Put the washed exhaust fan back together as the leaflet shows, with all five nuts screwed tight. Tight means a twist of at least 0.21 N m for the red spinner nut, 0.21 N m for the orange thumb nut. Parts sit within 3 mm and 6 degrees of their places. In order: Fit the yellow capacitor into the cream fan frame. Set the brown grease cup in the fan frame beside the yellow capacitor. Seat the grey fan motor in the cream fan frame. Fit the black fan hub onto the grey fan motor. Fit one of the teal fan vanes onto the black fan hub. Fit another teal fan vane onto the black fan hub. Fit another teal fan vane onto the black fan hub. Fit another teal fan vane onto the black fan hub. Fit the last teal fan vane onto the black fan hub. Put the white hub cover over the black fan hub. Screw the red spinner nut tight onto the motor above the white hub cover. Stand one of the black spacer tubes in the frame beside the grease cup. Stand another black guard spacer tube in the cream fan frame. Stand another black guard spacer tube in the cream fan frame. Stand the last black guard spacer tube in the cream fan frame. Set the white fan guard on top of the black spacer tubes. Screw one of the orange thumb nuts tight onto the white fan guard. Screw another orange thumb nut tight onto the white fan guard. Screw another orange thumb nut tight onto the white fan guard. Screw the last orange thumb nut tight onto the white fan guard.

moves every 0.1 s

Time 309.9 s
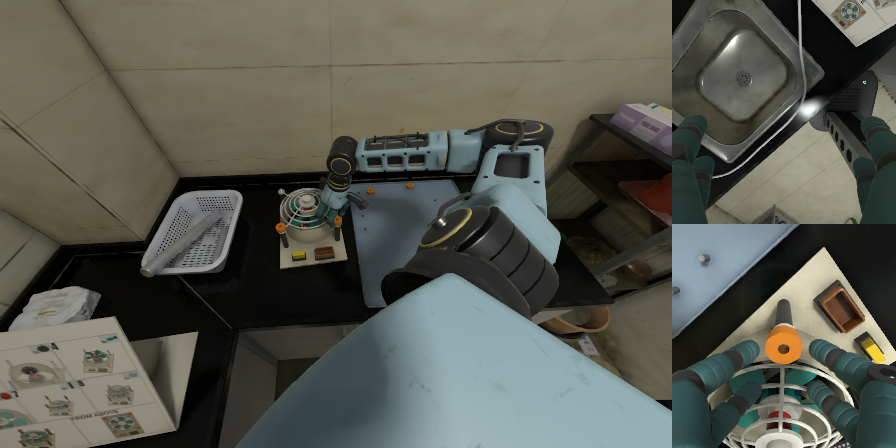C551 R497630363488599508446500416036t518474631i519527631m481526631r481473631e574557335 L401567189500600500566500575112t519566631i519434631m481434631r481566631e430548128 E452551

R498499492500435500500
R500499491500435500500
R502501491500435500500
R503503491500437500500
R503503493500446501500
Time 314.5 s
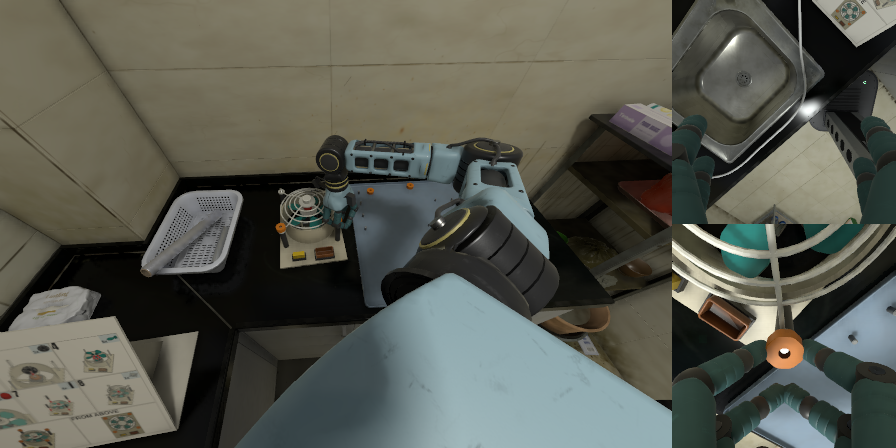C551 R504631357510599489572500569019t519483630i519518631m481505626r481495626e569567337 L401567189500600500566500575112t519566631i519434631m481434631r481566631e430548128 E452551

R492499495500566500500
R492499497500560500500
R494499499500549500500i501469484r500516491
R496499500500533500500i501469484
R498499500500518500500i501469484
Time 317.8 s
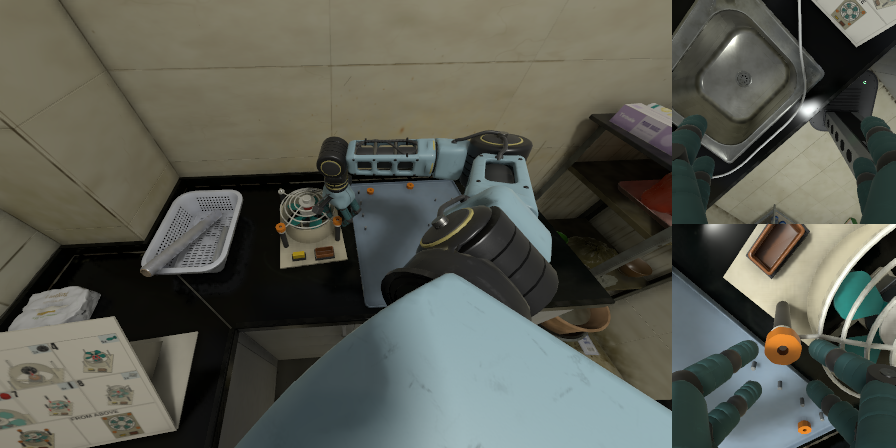C551 R503630364508599512417500555037t518473631i519527631m481526631r481474631e571563337 L401567189500600500566500575112t519566631i519434631m481434631r481566631e430548128 E452551

R493499503501435500500
R492500501500435500500
R492499500500435500500
R492499498500436500500
R493499497500436500500
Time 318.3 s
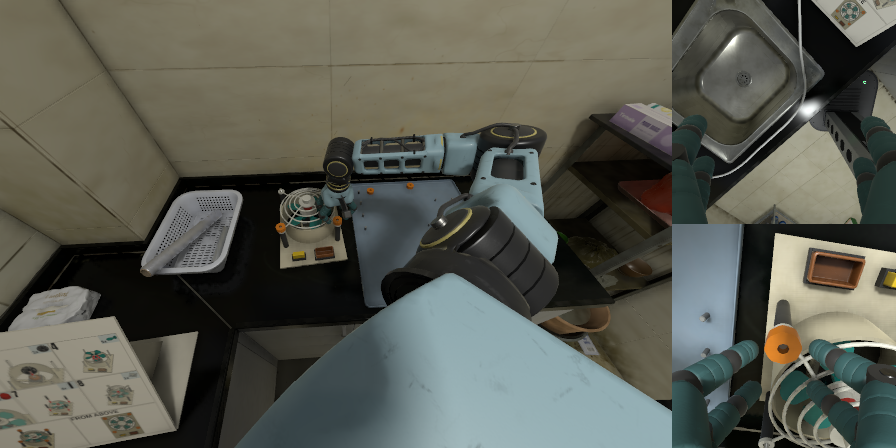C551 R499630364496599514405500470037t518473631i519527631m481526631r481474631e573559336 L401567189500600500566500575112t519566631i519434631m481434631r481566631e430548128 E452551

R494500495500435500500
R495500493500435501500
R496502492500435501500
R497503492500441501500
R498504493501452500500
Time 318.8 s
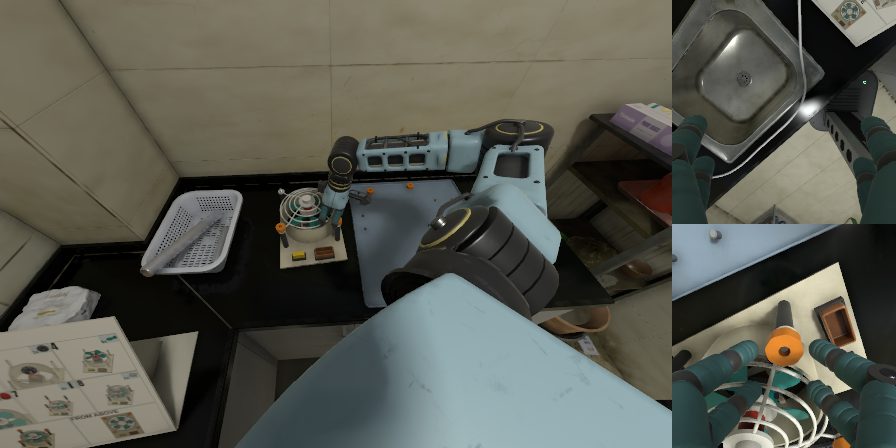C551 R496630362486599504471500404037t518473631i519527631m481526631r481474631e574557335 L401567189500600500566500575112t519566631i519434631m481434631r481566631e430548128 E452551

R499503495501467500500
R500501497500482500500
hold
R500501499r500501501
Rr500502501
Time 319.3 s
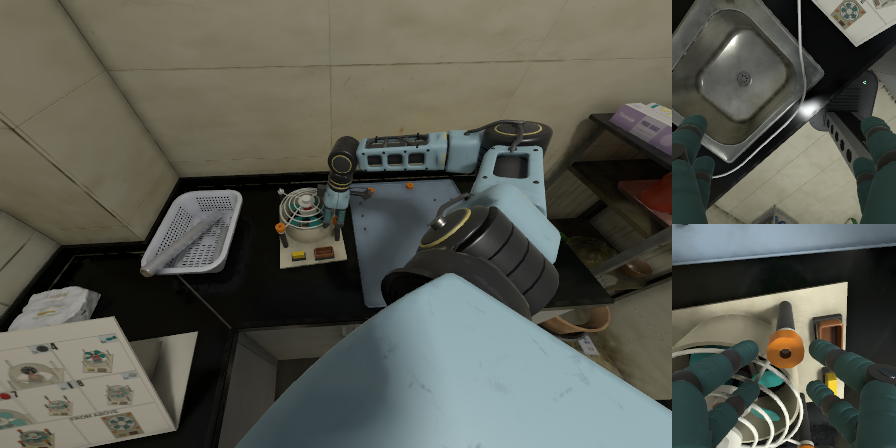C551 R496631361485599500500500400037t518473631i519527631m481526631r481472631e574558335 L401567189500600500566500575112t519566631i519434631m481434631r481566631e430548128 E452551

hold
Rt500511500i500488500m500488500r500511500
Rr500512500
Rt500510500i500493500m500493500r500513500
Ri500500499m500496500
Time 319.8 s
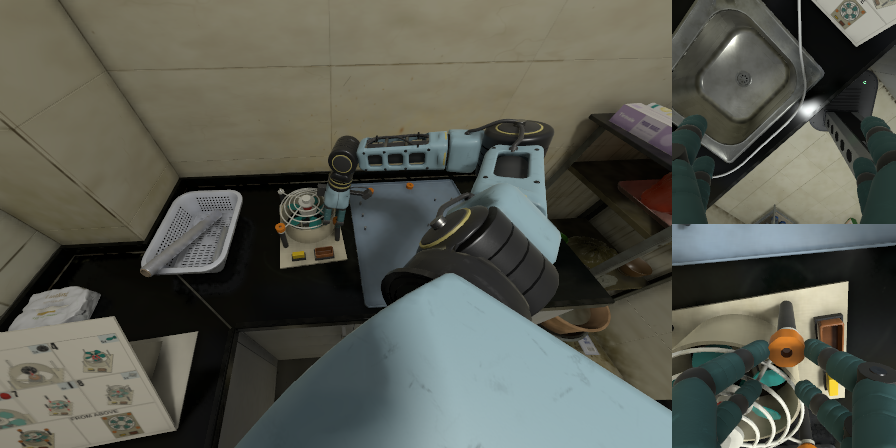C551 R496630361485599501500501400023t518483631i519522632m481516631r481474633e574557335 L401567189500600500566500575112t519566631i519434631m481434631r481566631e430548128 E452551

Rt500507497i500483494m500488495r500517494
Rt500516492i500468485m500475487r500530486
Rt500521489i500460478m500470481r500538480
Rm500478486r500531483
R499501499500506500500t500523489m500483490r500522488
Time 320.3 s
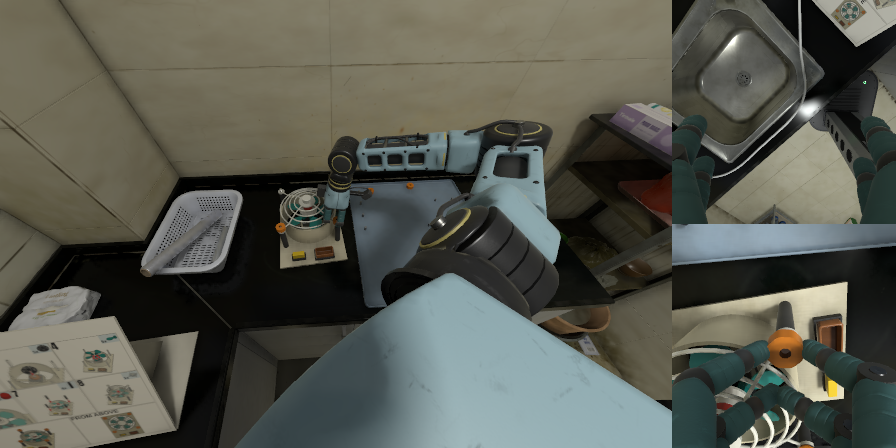C551 R496631361485599500500500400019t519484630i519519631m481500624r481491627e574558335 L401567189500600500566500575112t519566631i519434631m481434631r481566631e430548128 E452551

R499501500500518500500
R500501503500535500500i500463479
R501501506500552500500
R503501507500564501500i500464481m500484490r500521488
R504501507500569501500
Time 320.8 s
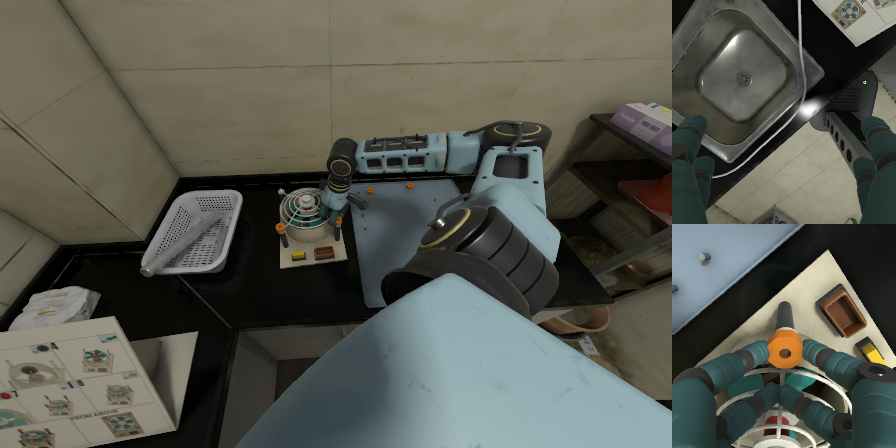C551 R497631363489599509440500420019t518484630i519519631m481501625r481491627e574558336 L401567189500600500566500575112t519566631i519434631m481434631r481566631e430548128 E452551

R506501506500571501500t500522490i500465482m500485491r500519489
R507501505500572500500
R508501503500572500500t500521490i500466482m500486491
R509501502501572500500t500521491i500466483r500518490
R509501500501572500500i500467483e493508503
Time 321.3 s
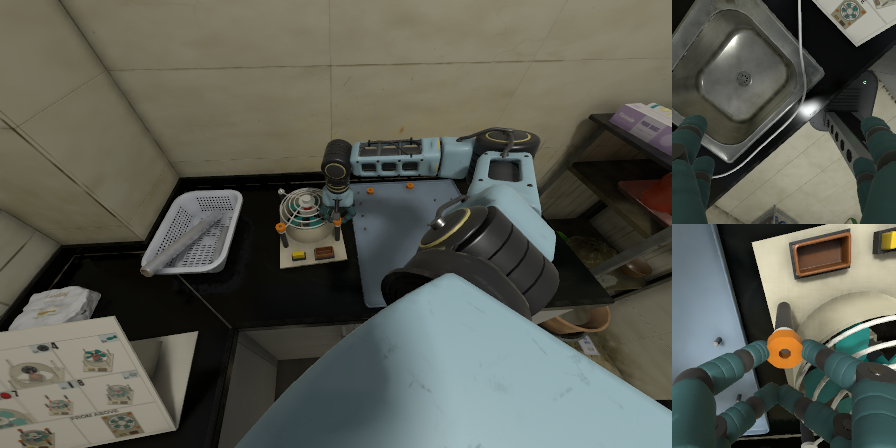C551 R501631365502599514401500514019t518483630i519519631m481501625r481491627e572562336 L401567189500600500566500575112t519566631i519434631m481434631r481566631e430548128 E452551

R509501498501572500500
R508501496501572500500
R507501494500572500500
R505501492500572500500
R503501490500572499500
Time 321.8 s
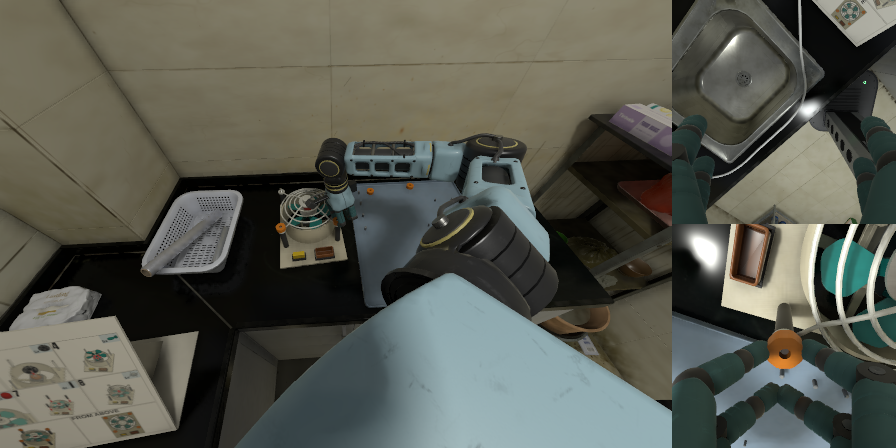C551 R504631362513599504465500594019t518483630i519519631m481501625r481491627e570565337 L401568189500600500566500575112t519566631i519434631m481434631r481566631e430548128 E452551

R502501491500564499500m500487492
R501501494501549499500
R500501496501537499500
R500501497500530500500
R500501497500528500500
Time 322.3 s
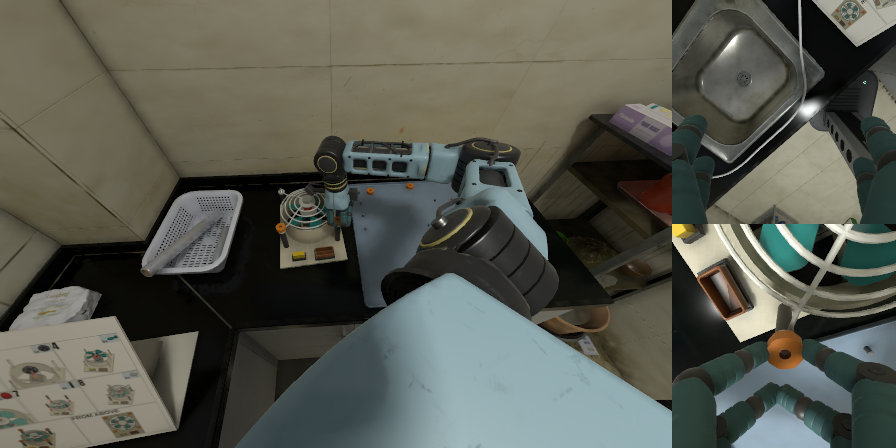C551 R504631359514599495529500596019t517483630i519519631m481501625r481491627e568567337 L401568189500600500566500575112t519566631i519434631m481434631r481566631e430548128 E452551

R499501497500527500500t501521491i500468484r500517491
R499501497500525499500
R500501498500521499500
R500501498500515500500
R501501499500509500500
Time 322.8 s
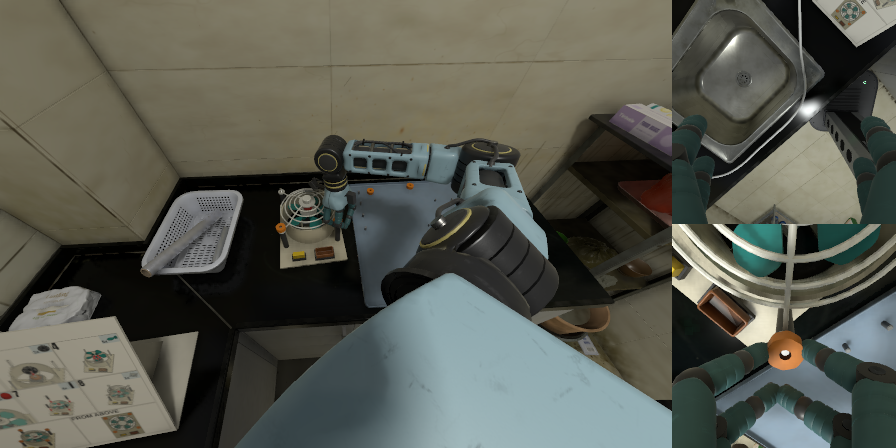C551 R504631358512599492555500584020t517483630i519519631m481501625r481490627e568568337 L401568189500600500566500575112t519566631i519434631m481434631r481566631e430548128 E452551

R501501499500505500500
hold
Rt502521491i499469485m500488493
Ri499469485
Rt501511496i499483494m500494496r500509496
Rt499500500i500499500m500499500r500499500
Rt500498500i500502500m500502500r500498500
Rt500496500i500504500m500504500r500496500
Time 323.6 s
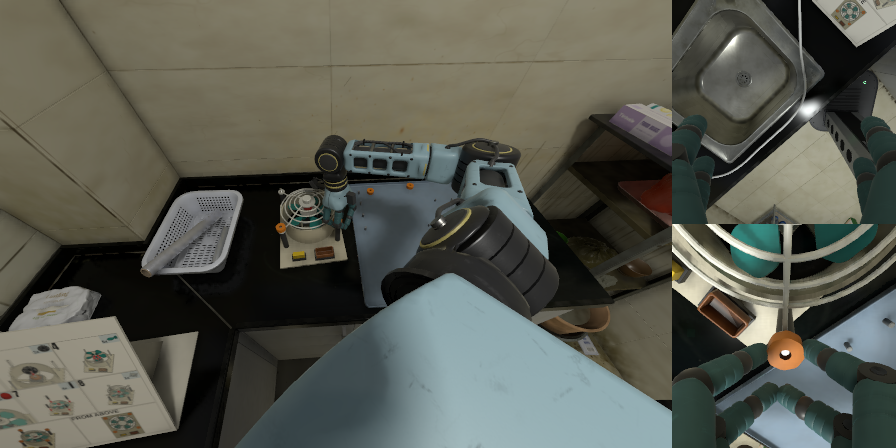C551 R504631358512599491557500582024t516481631i519521632m481502625r481488628e569568337 L401568189500600500566500575112t519566631i519434631m481434631r481566631e430548128 E452551

Rt501491500i500508500m500516503r500491501
Rt501491500i500508499m500519504r500489502
R501499500t502496500i500503499m500517504r500490502
Rm500512503r500493502
Ri500499500m500507502
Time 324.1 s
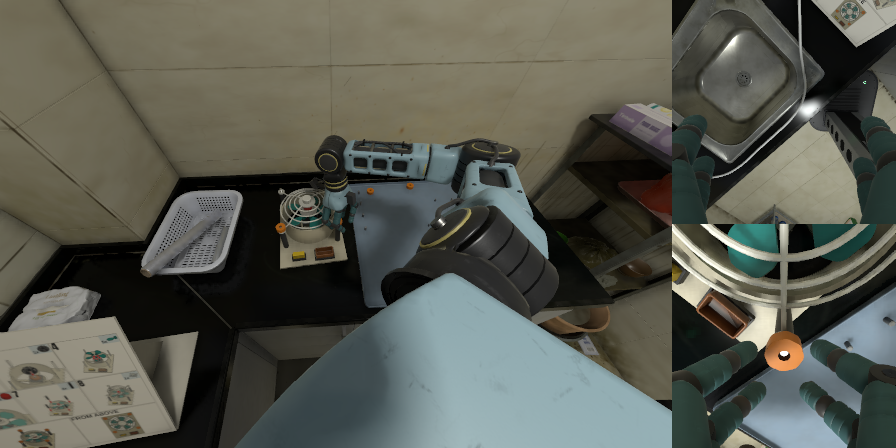C551 R504632358512599491558500582039t518473631i519528631m481520629r481477630e569568337 L401567189500600500566500575112t519566631i519434631m481434631r481566631e430548128 E452551

Rm500504501r500497501
hold
hold
R501490499m500501500
R501480499
R504468500500501500500
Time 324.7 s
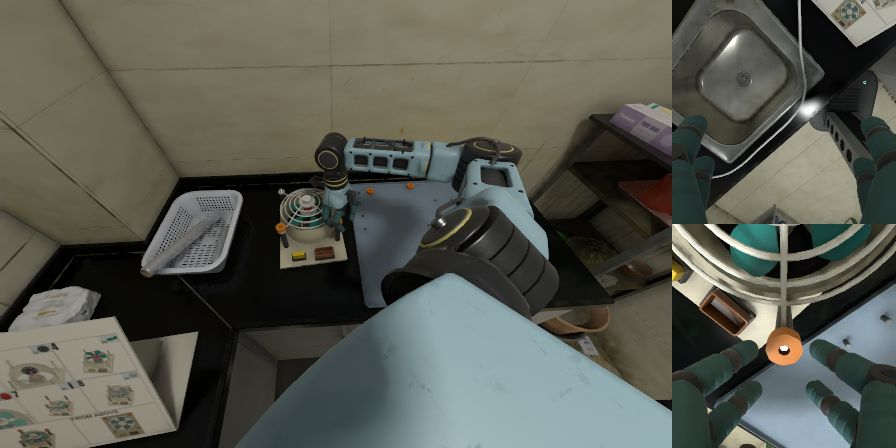C551 R504629358512599491558500582038t518473631i519527631m481526631r481474631e569567337 L401567189500600500566500575112t519566631i519434631m481434631r481566631e430548128 E452551

R510462502500503500500
R524466505500506500500
R538476509500510500500
R554487513500514500500
R565494516501517501500e524428473
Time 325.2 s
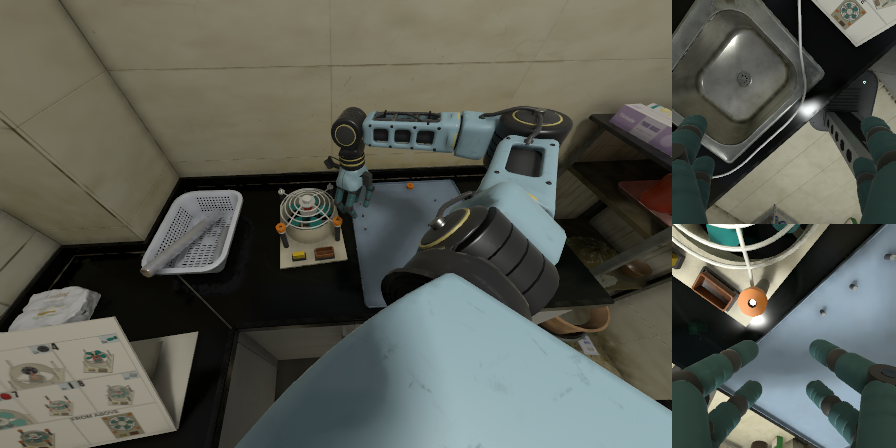C551 R515617361511599490566500575037t518473631i519527631m481526631r481474631e577549333 L401567189500600500566500575112t519566631i519434631m481434631r481566631e430548128 E452551

R571497517501519501500
R573498518501520501500
R574498518501520500500
R574499518501519500500
R574500517501519500500
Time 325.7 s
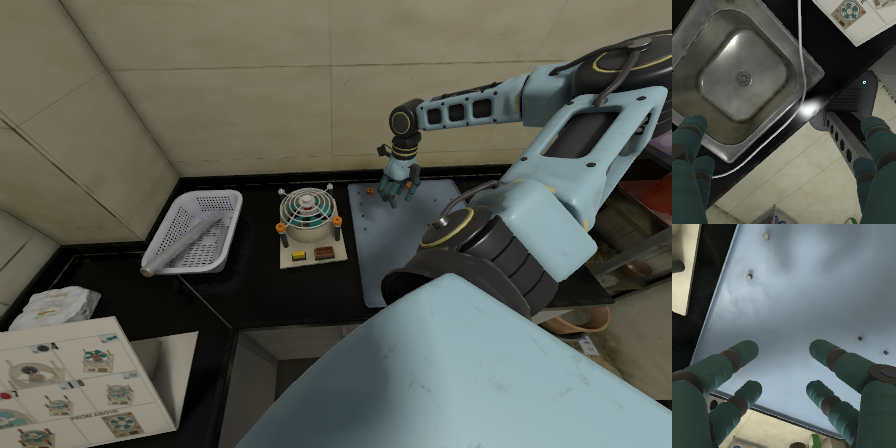C551 R546616369506599489585501553037t518473631i519527631m481526631r481474631e584527321 L401567189500600500566500575112t519566631i519434631m481434631r481566631e430548128 E452551

R572500517501518500500
R564499515501517500500
R555499513501514499500
R541499510501511499500
R530500507501508499500
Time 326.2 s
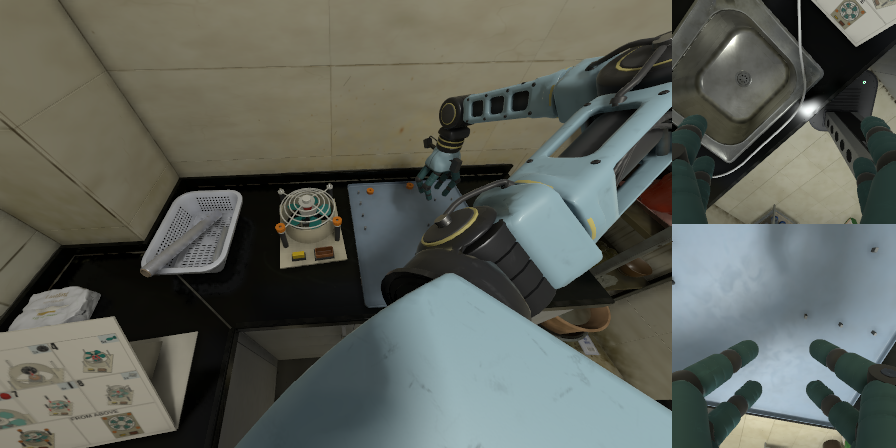C551 R573616376503599489595501531037t518473631i519527631m481526631r481474631e587525316 L401567189500600500566500575112t519566631i519434631m481434631r481566631e430548128 E452551

R516500503
R507500501
hold
hold
hold
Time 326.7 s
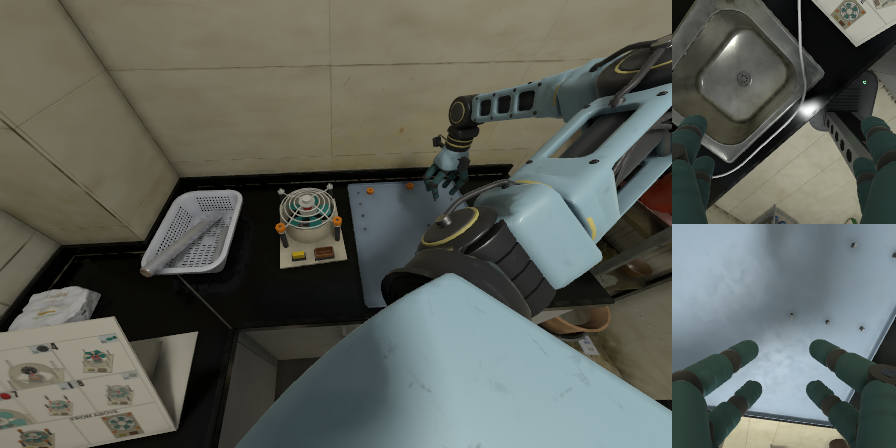C551 R577616377503599489596500527037t518473631i519527631m481526631r481474631e587525316 L401567189500600500566500575112t519566631i519434631m481434631r481566631e430548128 E452551

B499499503
B497497513
B493494528
B489491542
B486488553
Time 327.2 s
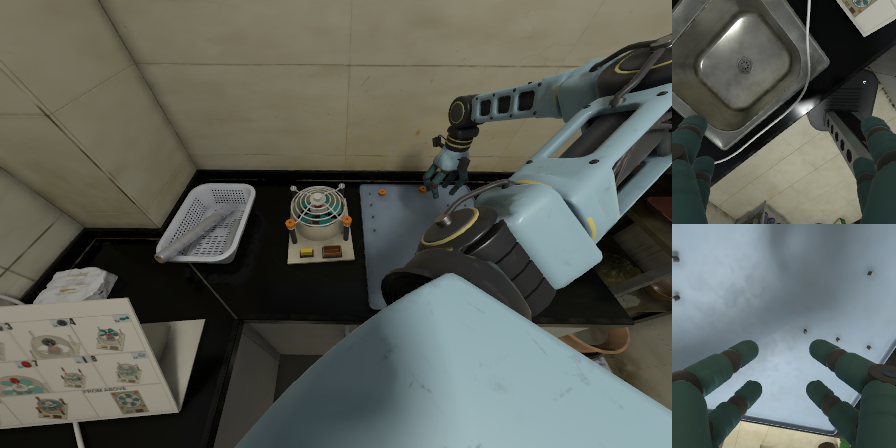C551 R577616377503599489596500527037t518473631i519527631m481526631r481474631e588525314 L401567189500600500566500575112t519566631i519434631m481434631r481566631e428548129 E452551

B484485562
B483483569
B482483573
B482483573
B483483569
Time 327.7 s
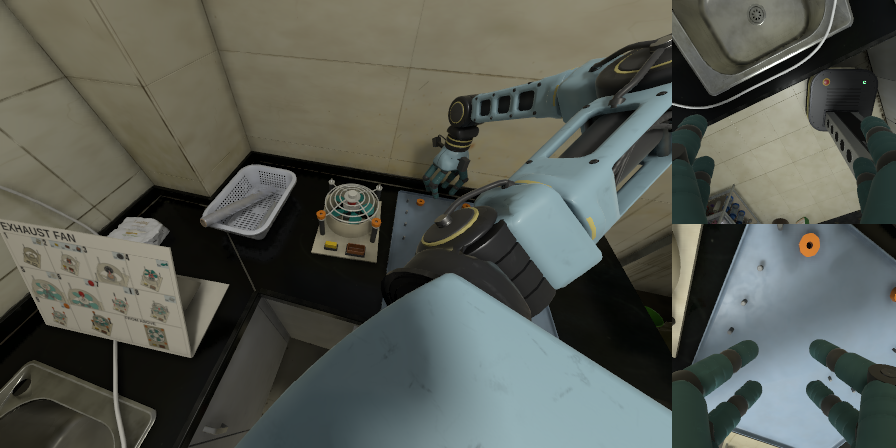C551 R577616377503599489596500527037t518473631i519527631m481526631r481474631e588525314 L401567189500600500566500575112t519566631i519434631m481434631r481566631e426548130 E452551

B484485563
B486487555
B489490544
B493493530
B496497515
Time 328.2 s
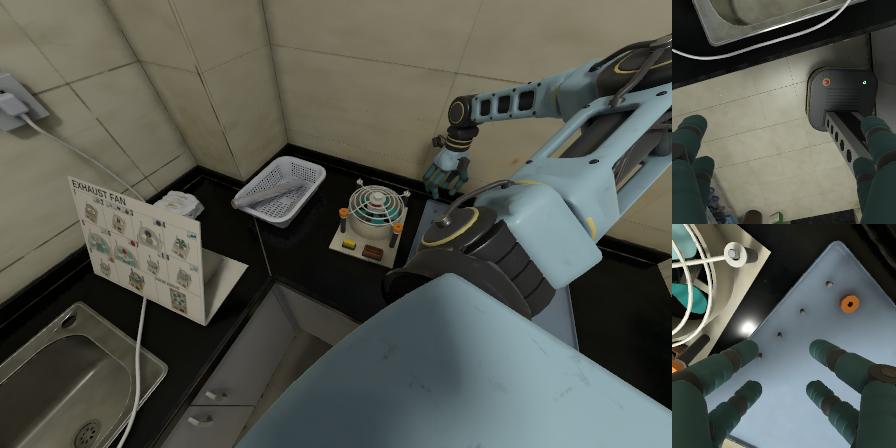C551 R577616377503599489596500527037t518473631i519527631m481526631r481474631e586525316 L401567189500600500566500575112t519566631i519434631m481434631r481566631e429548128 E452551

hold
hold
hold
hold
hold
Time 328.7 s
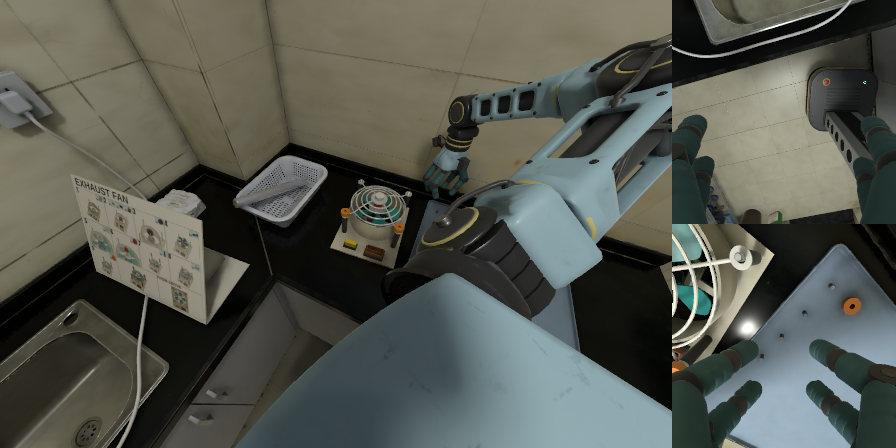C551 R577616377503599489596500527037t518473631i519527631m481526631r481474631e587525316 L401567189500600500566500575112t519566631i519434631m481434631r481566631e430548128 E452551

hold
R500505499e500505500 L500505499e500505500
R500513499e500514500 L500514499e500514500
R500523499e500523501 L500523499e501522500
R500529500e500527501 L500530499e503526499
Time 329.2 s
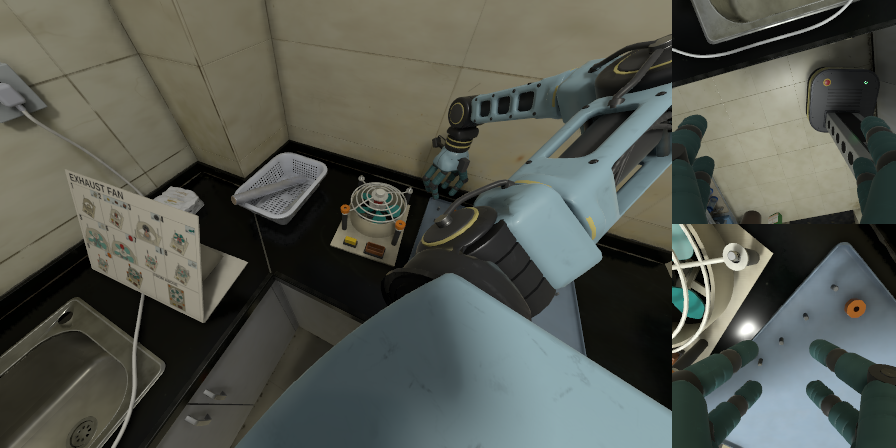C551 R577617377503599489596500527037t518473631i519527631m481526631r481474631e587524316 L401568189500600500566500575112t519566631i519434631m481434631r481566631e430546128 E452551

R500530500e500528502 L500531499e503526499
R500527500e500526501 L500528499e502525499
R500525499e500524500 L500525500e500524500
R500522499e500523499 L500522500e499524501
R500516499e500520498 L500516499e496522502
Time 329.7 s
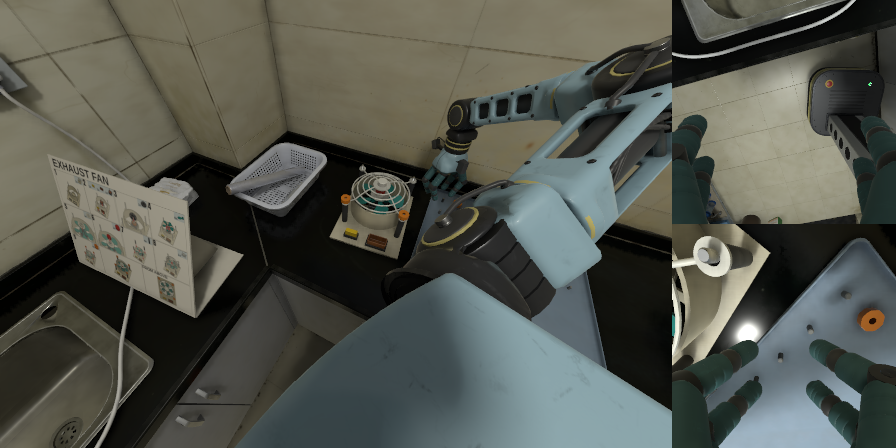C551 R577618377503599489596500527037t518473631i519527631m481526631r481474631e587525317 L401569189500600500566500575112t519566631i519434631m481434631r481566631e431547127 E452551

hold
hold
hold
hold
hold
R508494501500502500500
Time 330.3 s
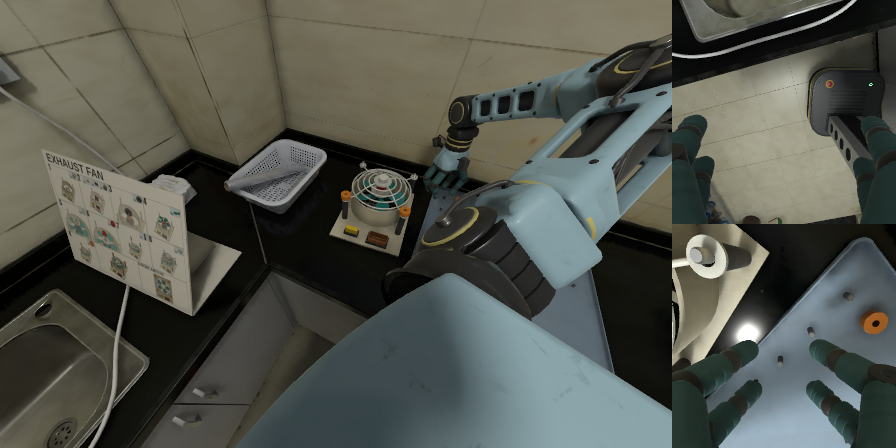C551 R577616377503599489596500527037t518473631i519527631m481526631r481474631e587525316 L401567189500600500566500575112t519566631i519434631m481434631r481566631e430548128 E452551

R518490504500505500500
R536495508501510500500
R550506511501513500500
R555519512501515500500 L500500500
R550527511501513500500
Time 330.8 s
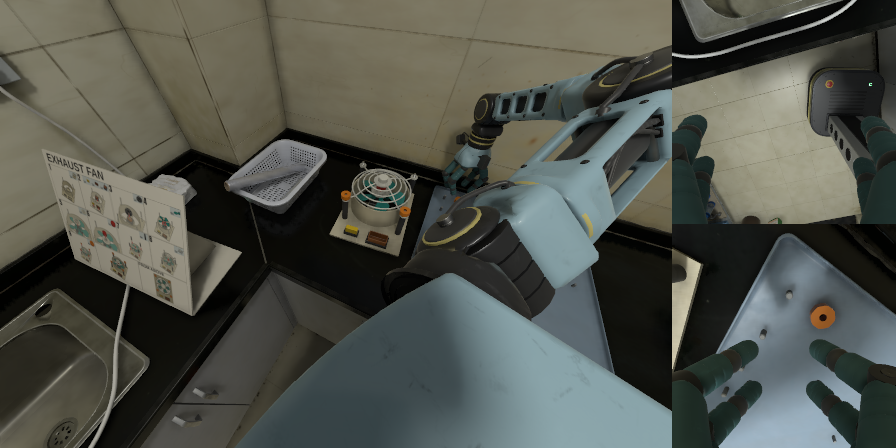C551 R595618381500599489599501511037t518473631i519527631m481526631r481474631e588529317 L401567189500600500566500575112t519566631i519434631m481434631r481566631e430548128 E452551

R535529507501509499500
R519526504
R507517501
hold
hold
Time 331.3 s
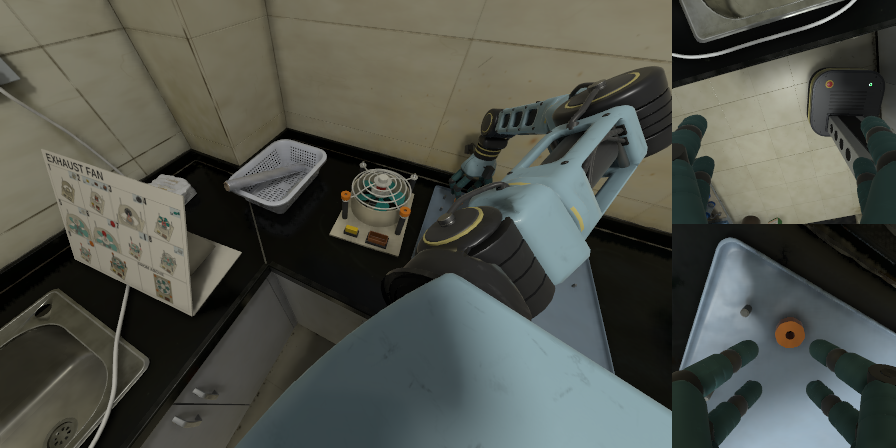C551 R602627382500599490600500505037t518473631i519527631m481526631r481474631e587536322 L401567189500600500566500575112t519566631i519434631m481434631r481566631e430548128 E452551

hold
hold
R501502499500496500500
R503503499500491500500
R504504499500487500500
R505504499500486500500 L500500499
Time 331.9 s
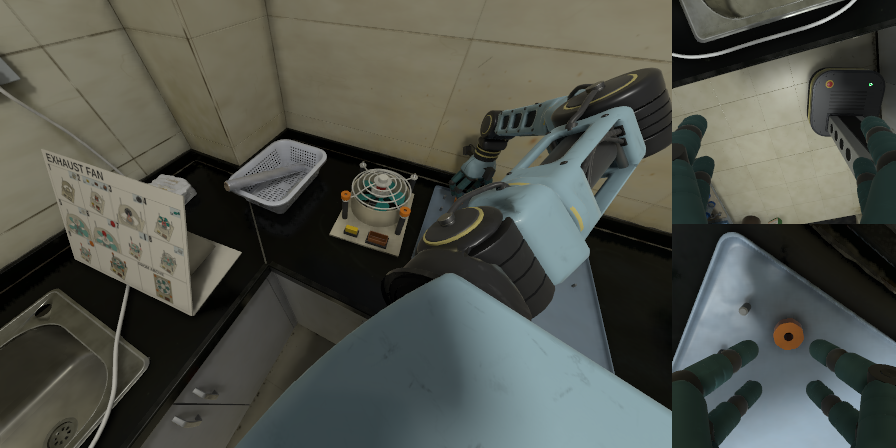C551 R602627382501600490599500512037t518473631i519527631m481526631r481474631e587537322 L401567189500600500566500575112t519566631i519434631m481434631r481566631e430548128 E452551

R504504498500486500500
R504505498500486500500
R502512499500490500500
R501518499
R500518500
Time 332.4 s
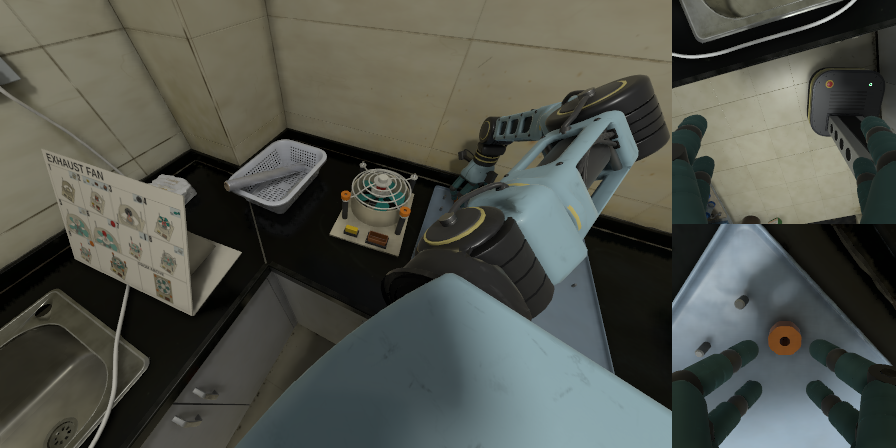C551 R604632382503599490595501531037t518473631i519527631m481526631r481474631e587539323 L401567189500600500566500575112t519566631i519434631m481434631r481566631e430548128 E452551

R501513499
hold
R500502499
hold
hold
Rt500511500i500488500m500489500r500512500
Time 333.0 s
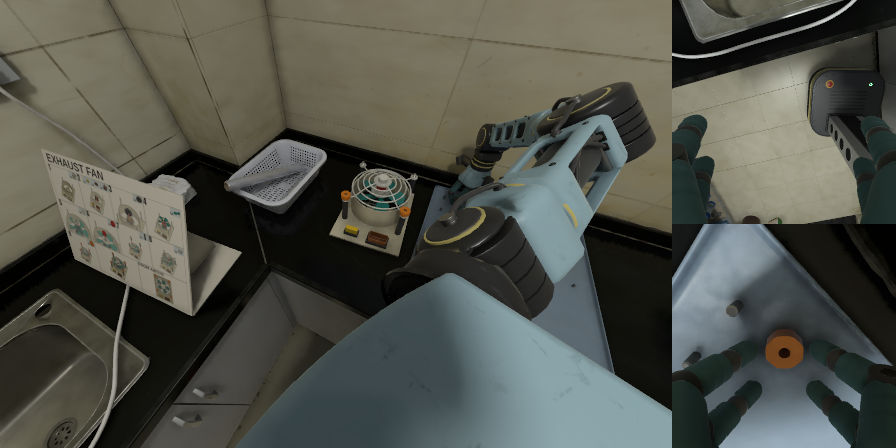C551 R604635382503599490595500531037t518473631i519527631m481526631r481474631e586541324 L401567189500600500566500575112t519566631i519434631m481434631r481566631e430548128 E452551

hold
Rt500505500i500495500m500495500r500505500
Rt500506498i500489496m500490497r500511496
Rt500515494i500475489m500478490r500522489
Rt500524488i500464479m500468481r500533480
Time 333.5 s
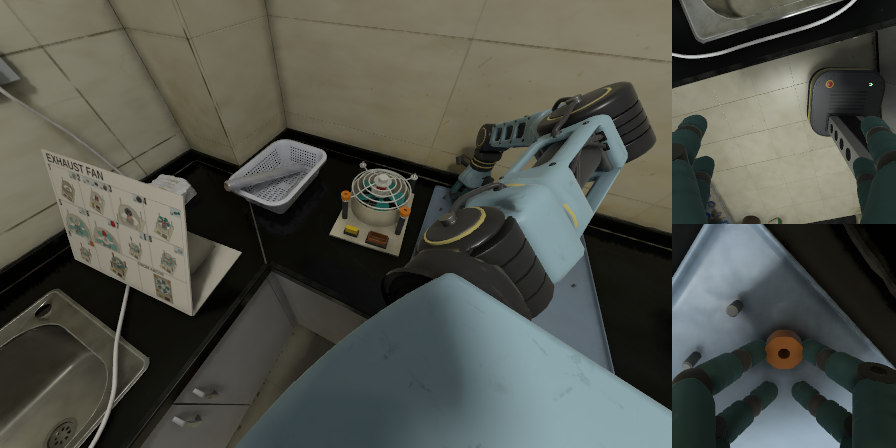C551 R604635382503599490595500531021t518482631i519518631m481510628r481491628e586541324 L401567189500600500566500575112t519566631i519434631m481434631r481566631e430548128 E452551

R499494500m500476484r500524484
R499484500500498500500t500524488i500464479m500478486r500522486
R493472501500490500500t500524489i500463479
R484463503500477500500
R474459506500462500500
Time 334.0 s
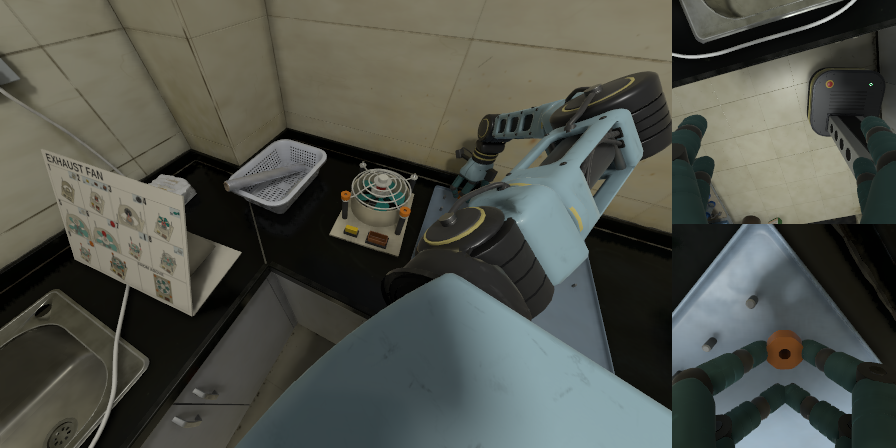C551 R602628383504599491591500541019t518483630i519518631m481506626r481496626e587537321 L401567189500600500566500575112t519566631i519434631m481434631r481566631e430548128 E452551

R466461509500450500500
R462466511500443500500
R460472511500439500500
R459476511500438500500
R459479511500439501500
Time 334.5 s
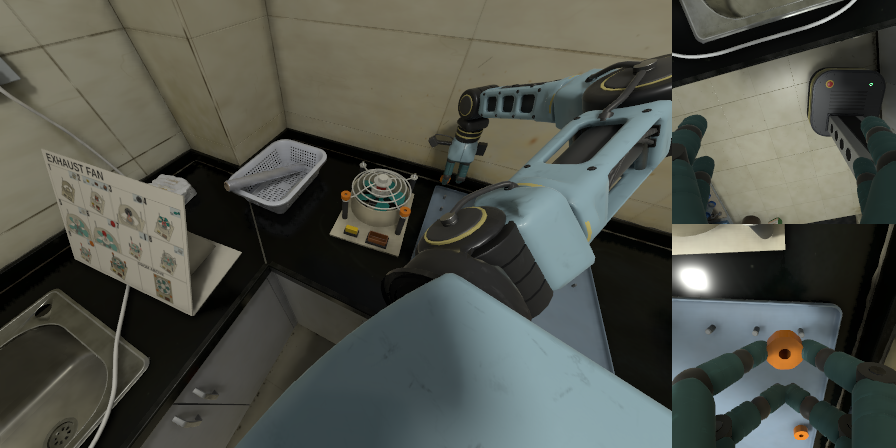C551 R586613387510599497530500595019t518483630i519518631m481506626r481496626e588531318 L401567189500600500566500575112t519566631i519434631m481434631r481566631e430548128 E452551

R459481511500439501500
R460483511500439500500
R460484511500439500500
R460485511500439500500
R460487511500439500500
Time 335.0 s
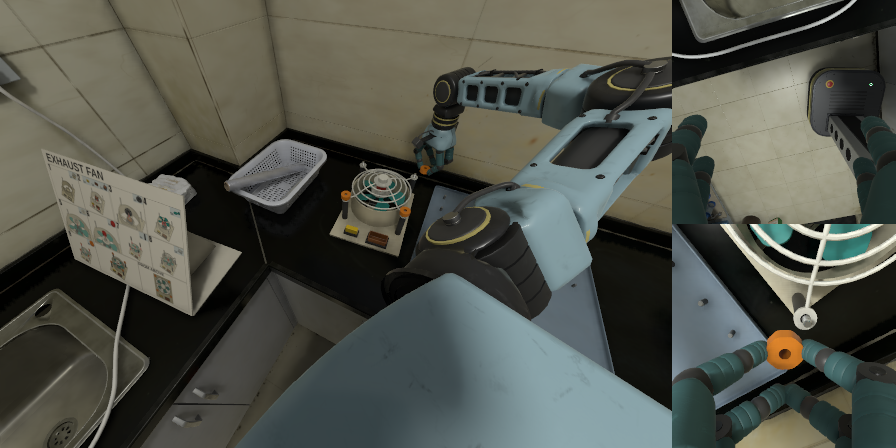C551 R570606392509599505449500586019t518483630i519518631m481506626r481496626e588533319 L401567189500600500566500575112t519566631i519434631m481434631r481566631e430548128 E452551

R460488511500438500500
R460489511500438500500
R460490511500438500500
R461491512500439500500
R460492512500439500500
